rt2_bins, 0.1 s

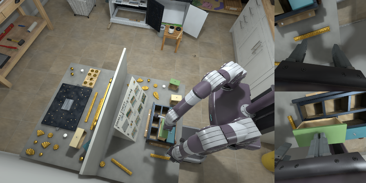R 410 147 218, 1 1 -100, -2 -100 -1, 5. L 334 315 150, 0 0 -100, -88 47 0, 68. Base. Camera 573 487 1255, 7 -49 -87, -98 -19 3

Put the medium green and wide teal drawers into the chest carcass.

0 125 127 126 130 123 130 255 128 128 128 128 128 128 72 128 128 128
